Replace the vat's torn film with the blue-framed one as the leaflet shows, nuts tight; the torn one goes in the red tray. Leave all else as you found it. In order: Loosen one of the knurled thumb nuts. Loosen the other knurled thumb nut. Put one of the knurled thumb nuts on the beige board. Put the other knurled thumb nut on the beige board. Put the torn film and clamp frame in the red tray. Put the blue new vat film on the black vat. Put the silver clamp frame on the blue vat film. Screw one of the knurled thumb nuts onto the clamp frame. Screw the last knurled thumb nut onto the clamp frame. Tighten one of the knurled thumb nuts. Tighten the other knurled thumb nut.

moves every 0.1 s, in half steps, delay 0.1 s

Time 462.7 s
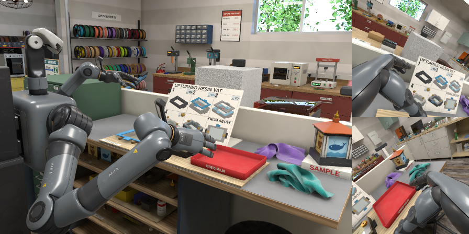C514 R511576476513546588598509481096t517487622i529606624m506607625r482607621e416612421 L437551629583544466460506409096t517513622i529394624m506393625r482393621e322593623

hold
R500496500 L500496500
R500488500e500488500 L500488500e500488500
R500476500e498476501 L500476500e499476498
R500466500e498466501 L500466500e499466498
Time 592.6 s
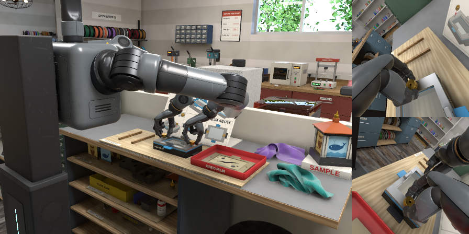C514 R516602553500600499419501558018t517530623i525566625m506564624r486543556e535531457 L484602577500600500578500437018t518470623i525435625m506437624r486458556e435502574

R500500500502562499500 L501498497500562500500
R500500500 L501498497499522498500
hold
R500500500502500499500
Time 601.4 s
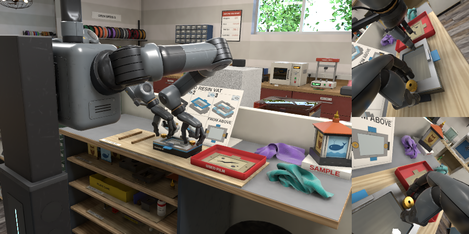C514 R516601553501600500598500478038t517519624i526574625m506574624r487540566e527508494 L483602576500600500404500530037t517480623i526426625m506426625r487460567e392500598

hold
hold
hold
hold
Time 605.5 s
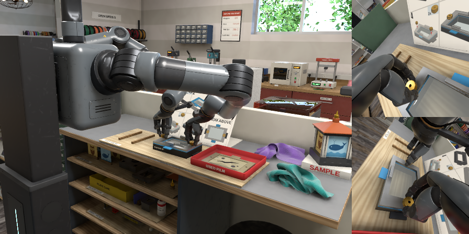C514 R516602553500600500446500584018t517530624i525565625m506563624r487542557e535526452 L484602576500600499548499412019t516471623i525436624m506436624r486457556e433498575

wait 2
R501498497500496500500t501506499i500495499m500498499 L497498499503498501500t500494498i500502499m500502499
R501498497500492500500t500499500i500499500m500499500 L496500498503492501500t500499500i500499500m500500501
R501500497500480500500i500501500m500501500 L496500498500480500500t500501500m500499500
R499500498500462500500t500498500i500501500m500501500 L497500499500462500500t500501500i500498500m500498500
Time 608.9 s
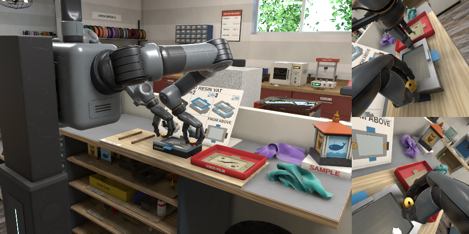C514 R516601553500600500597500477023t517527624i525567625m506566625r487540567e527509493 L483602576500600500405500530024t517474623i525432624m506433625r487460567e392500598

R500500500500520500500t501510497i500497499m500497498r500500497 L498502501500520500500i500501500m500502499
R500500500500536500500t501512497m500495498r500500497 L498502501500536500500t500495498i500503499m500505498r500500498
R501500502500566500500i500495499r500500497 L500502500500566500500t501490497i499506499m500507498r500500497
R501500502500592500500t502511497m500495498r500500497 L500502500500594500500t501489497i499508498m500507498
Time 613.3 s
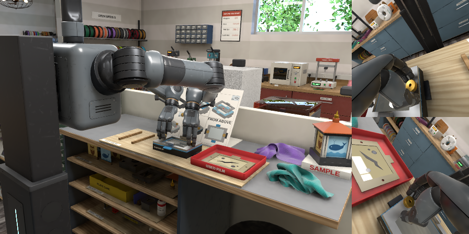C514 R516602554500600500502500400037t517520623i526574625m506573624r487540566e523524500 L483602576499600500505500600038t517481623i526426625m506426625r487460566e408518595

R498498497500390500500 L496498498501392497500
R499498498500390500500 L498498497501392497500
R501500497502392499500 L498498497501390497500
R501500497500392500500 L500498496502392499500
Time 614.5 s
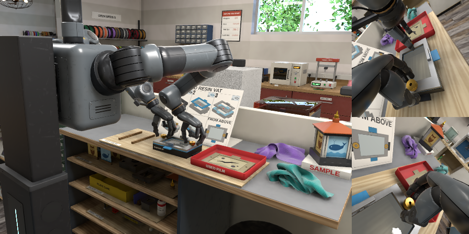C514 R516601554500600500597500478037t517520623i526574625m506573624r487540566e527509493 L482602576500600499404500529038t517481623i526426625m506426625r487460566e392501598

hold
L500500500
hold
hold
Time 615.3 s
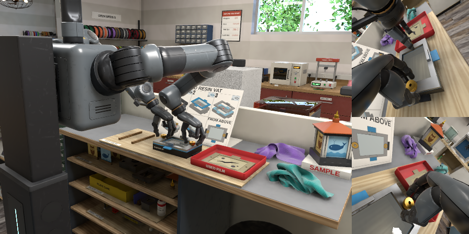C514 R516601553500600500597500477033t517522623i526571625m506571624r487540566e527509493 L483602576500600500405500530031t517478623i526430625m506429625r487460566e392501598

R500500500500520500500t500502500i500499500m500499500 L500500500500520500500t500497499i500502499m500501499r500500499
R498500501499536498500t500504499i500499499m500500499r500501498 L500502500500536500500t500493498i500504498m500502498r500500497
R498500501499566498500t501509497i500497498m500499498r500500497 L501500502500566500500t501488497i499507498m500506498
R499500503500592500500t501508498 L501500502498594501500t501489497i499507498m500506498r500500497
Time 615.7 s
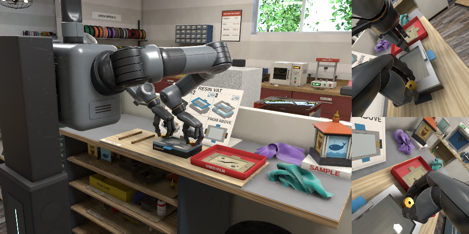C514 R516601553501600500592499461021t517528623i525566625m506565624r487540566e527512495 L483602576500600501411500546021t517471623i525434624m506434624r487460565e390506599

R501500502500606500500t502509498i499492498m500495499r500500497 L501500502498606501500r500500497
R504500502500608500500t502509498i499491498r500500497 L503500501500608500500m500506498
R503500501500606500500t503509498r500500497 L502500499501608502500t500492498r500500497e592522471
R503500501500608500500r500500497 L503500498501608502500
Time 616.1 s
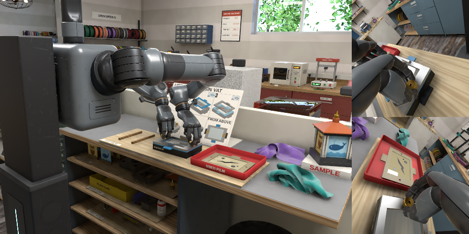C514 R516602553501600500539500408018t516530623i525566624m506563624r487540562e524521500 L483602576501600500467500594018t518469622i525435624m506435624r487460561e400518598

R503500501500608500500t503510498 L503500498501608502500t500491498r500499497
R504500500500608500500r500501498 L503498498501610502500
R504500500500608500500 L503498498501610502500
R504500500500608500500 L503498498503610501500i500505499r500499499
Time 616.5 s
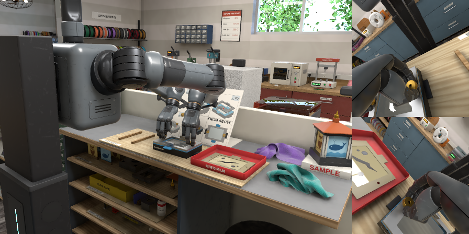C514 R516602553501600500449500414018t517530623i525566625m506563624r487541558e526531494 L483602576501600499556500583018t518470623i525435624m506435624r487459558e424522586

R503500498500606500500r500501499 L502498496503608501500
R503500498500608500500e532508418 L502498496504610502500e547466457
R503500498500608500500 L502498496504608502500
R502500496502610499500r500501499 L501498497503610501500
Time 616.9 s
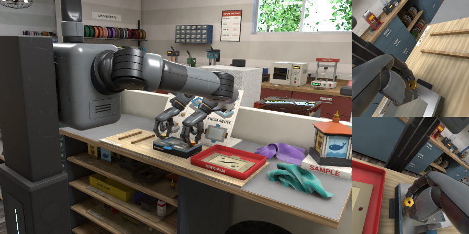C514 R516602553500600499405500468018t517530623i525566625m506563624r487542557e530533483 L483602576501600499597499525018t518470623i525435624m506435624r487458557e432518579

R502500496502608499500 L501498497503610501500
R501500497500608500500 L501498497503608501500
R500500496500608500500 L498498497500608500500
R500500496502602499500 L498498497500604500500e487438498
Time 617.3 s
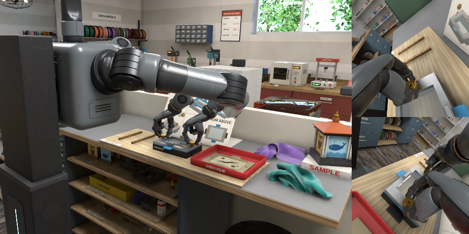C514 R516602553500600499412501548018t517530623i525566625m506563624r486543556e535532462 L483602576500600500584500446018t518470623i525435624m506435624r487458557e434507576

R498500497502562499500 L498498497501564502500
hold
R499500498502502499500 L500498500500504500500t498491497r500499499
Rt503508498i499492498m500497499
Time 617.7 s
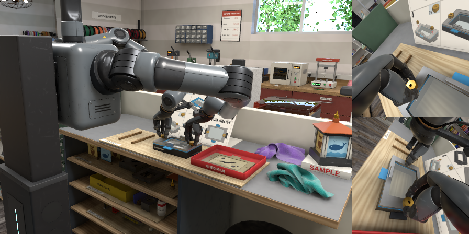C514 R516602552500600500446500584018t517530623i525566625m506563624r486543556e535527452 L483602575500600500549500413018t518470623i525435624m506435624r487458557e432499576

Rt503506498i499493498m500498499 Lt498495499i500504499m500503499
Lt500495499
hold
R501498497500498500500t501504499i500497499m500499499 L499498498502498499500t500497499i500502499m500502499
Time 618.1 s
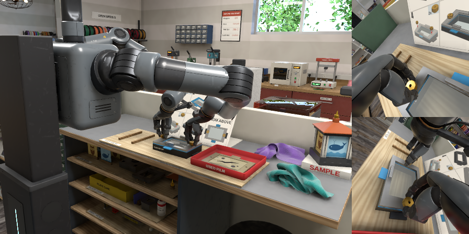C514 R516602552500600500446500584018t517530623i525566625m506563624r486543556e535527451 L483602575500600500548500412019t516471623i525435624m506435624r486457556e432499576

R501498497500496500500t500501500i500501500m500500501 L498498497502496499500t500499500i500499500m500501500
R501500497500486500500t500499500m500501500 L498498497500486500500t500501500m500499500
R501500497500472500500t500498500i500501500m500502500 L499498498500472500500t500501500i500498500m500498500
R500500500500448500500t500497500i500501500m500502500 L500500500500448500500t500502500i500498500m500497500
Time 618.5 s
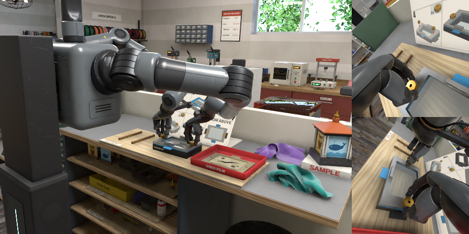C514 R516602552500600500439500579021t517529623i525569625m506564624r486543556e535528453 L483602575500600500555500417022t517472623i525433625m506434624r486457556e433500575

R500500500500418500500t500497500i500502500m500503500 L500500500499418498500t500503500i500498500m500497500
R501500502500398500500t500493500i501506499m500508500r500499504 L501500502499398498500t500507500i501494500m500494500r500502504
R499500503500392500500t500493501m500509500r500499505 L502502503500392500500r500503506
R498498504500390500500i500503500m500508500r500499505 L499502503500392500500t500505500m500496500r500502508
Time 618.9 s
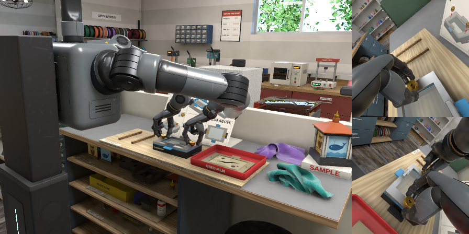C514 R517602552500600500407500537029t517525623i526571625m506569624r487542557e535533464 L483602575501600500590500457028t516475623i526430624m506430624r486458557e434508576

R498498504502390499500m500502500r500499505 L497500502499392498500
R498498504502392499500r500499505 L497500502499394498500r500500504e474530526
R498498501499392498500m500498500e469480587 L498500504499392498500
R498498501499392498500 L499500503499392498500
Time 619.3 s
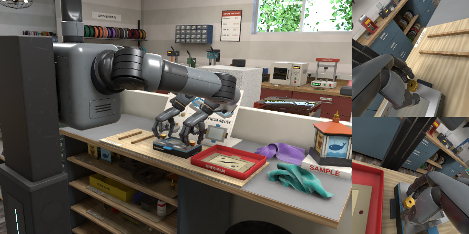C514 R517602553499600501415500447039t517520624i526574625m506575624r487541565e528532489 L483602575500600501588500547037t516480623i526426624m506426624r487460565e429519582

R499500503501392497500r500500501 L497500502499392498500r500500501
R497500502501392497500 L496500500499392498500
R497498499502390499500 L496500500501392497500
R497498499502390499500 L497500499501392497500
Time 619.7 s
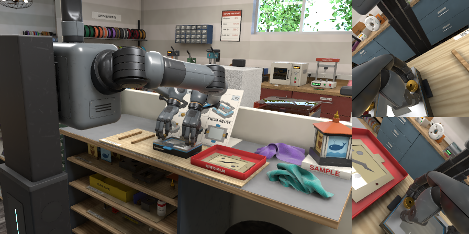C514 R516602553500600500471500404038t517520624i526574625m506574624r487541566e524528498 L483602576500600500535500594037t516480623i526426624m506426624r487460566e417520590

R499500498502390499500 L498498497499392498500
R499500498502392499500 L498498497501392497500
R499500498502394499500 L498498497501392497500
R501498497500394500500 L498498497500394496500e440444508
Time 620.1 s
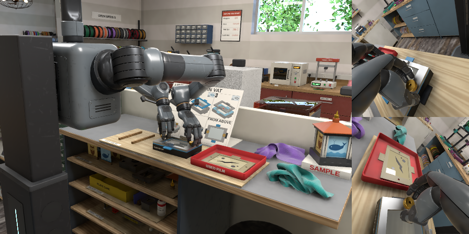C514 R516602553500600500553500415038t517520624i526574625m506574624r487541566e524519499 L483602576499600501453499588037t516480623i526426624m506426624r487460567e397517599

R500498496500392500500e516446468 L500498496502392496500
R498498497501416502500 L500496496502416496500
R501498497501462502500 L498496497501462497500
R502500499500492500500
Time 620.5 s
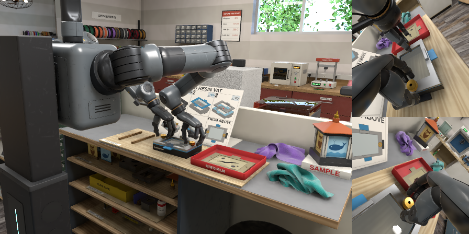C514 R516601553500600500597500477038t517520624i526574625m506574624r487541566e528509493 L482602576500600500405500530037t516480623i526426624m506426624r487460567e392500598

L499500503
hold
R498500501
Rt500504500i500497500m500498501 Lt500498500i500502500m500503500
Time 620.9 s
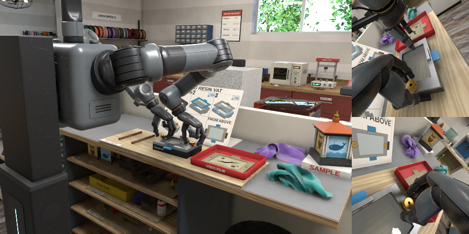C514 R516601553500600499597499478038t517520624i526574625m506574624r487541566e527509493 L482602576500600500404500529037t516480623i526426624m506426624r487460567e392500598

Rt500509500i499491500m500492501 Lt500492500i499508500m500508500
R498500501501502502500t499512500i499488500m500488500 L502500499501502497500t500489500i499511500m500512500
R499500503501506502500t500503499i500498499m500498499 L501500502501506497500t500495500i500505500m500504500
R498500501500510500500t500506498i500498499m500498498r500500499 L500500500500510500500t501497499m500501499r500500499
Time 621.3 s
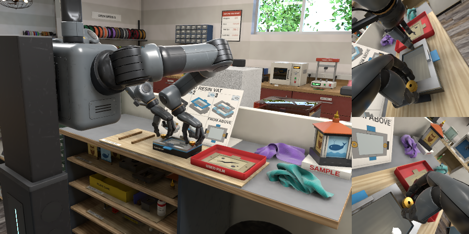C514 R516601553500600500597500476021t517528624i525566625m506565625r487541566e527509493 L483602575501600501405501530021t516472623i525434625m506435625r487460567e392501598

R498500501500520500500t502511496i500496498m500497498r500500497 L500500500500520500500t501495498i500501499m500502498r500500497
R500500500500536500500t501513497i500494499m500495499 L500500500500536500500t501492498i500503499m500504498
R503500501499566498500t501510498m500495499r500500497 L500500500501566502500i500503499r500500497
R501500502499592498500r500500497 L500500500501592502500t500492498i500504499m500504499r500500497
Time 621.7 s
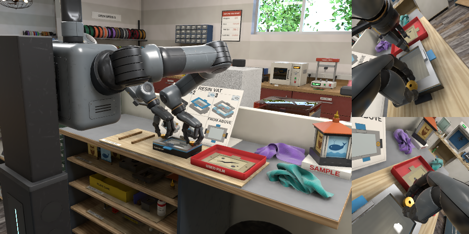C514 R516601553500600500592501461019t517530623i525566624m506566624r487541564e527511495 L483602576501600501411500545020t517471622i525434624m506435624r487460564e390506600

R501500502500604500500t502511497i500494499m500494498 L503500501498604501500r500500497
R503500501498608501500r500500497 L502500499498608501500t500491498i500505499m500506499r500500497
R502500499498608501500e492534509 L502500499501608502500t499491498m500506498r500500497
R502500499500608500500r500501497e498524504 L503500498501610502500i500505499
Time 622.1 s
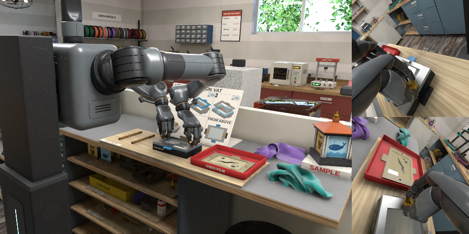C514 R516602553500600500530500404019t516531623i525566625m506566624r487541560e523522500 L483602576501600500476500597019t518470623i525435624m506435624r487460560e404519597

R502500499500608500500 L503500498503610501500m500506498r500499498
R502500499500606500500 L502498496503608501500
R502500499500606500500r500501498 L502498496504608502500
R502500499500608500500 L502500496504610502500t499490497r500499499
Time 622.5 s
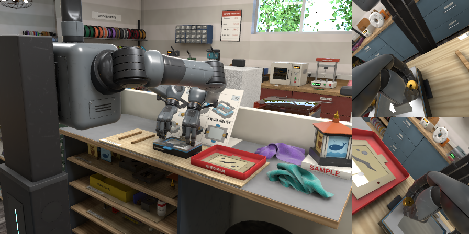C514 R516602553500600500459500409019t517531623i525566625m506565624r487542558e525527497 L483602576502600499547500588018t517471623i525436624m506436624r487459558e419521589

R501500497500608500500 L502498496503610501500
R501500497498606501500 L502498496503608501500
R501500497498608501500 L502498495503610501500
R501500497500610500500 L502498495503610501500e525446472
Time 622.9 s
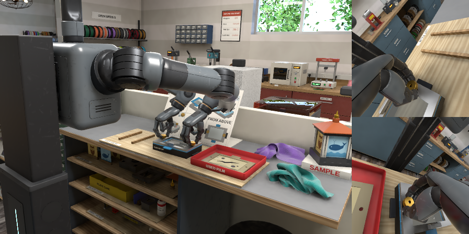C514 R517602553500600500405500468019t517531623i525566625m506565624r486542556e531531483 L483602576501600499597499526018t517470623i525435624m506436624r487458557e431518580

R501500497500610500500 L500498496503612501500
R501500497500606500500 L500498496503610501500
R499500498500608500500 L498498497503610501500
R499500498500602500500 L498498497502602499500
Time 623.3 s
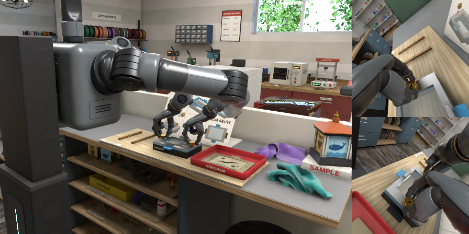C514 R516602552500600500413501549018t517531623i525566625m506565624r486542556e535530461 L483602575500600500584500446018t517470623i525435624m506435624r487458557e434507576

R499498498501562502500 L498498497500564500500
R500498500503520501500 L498498497500522500500
Rt501508498m500496498
Rt501507499i500495499m500497499
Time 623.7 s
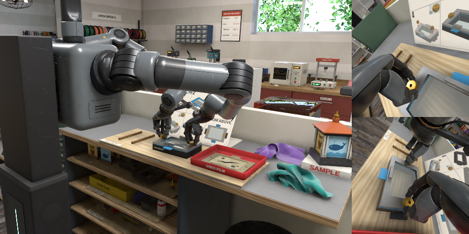C514 R516602552500600501446499584019t517530623i525566625m506565624r486542556e536524452 L483602575500600500548500412018t517470623i525435624m506435624r487458557e432499576

Rt500506499i500496499 Lt498493499i500504499m500505499r500499499
R500500500499496498500t500502500i500499500m500499500 L500498500500498500500t499498500i500501500m500502500r500499500
R500500500497492499500t500500499i500501500m500501500 L500500500500492500500t500501500i500499500m500499500r500501500
R500500500497480499500t500499500i500501500m500501500 L497500499500480500500i500499500r500501501
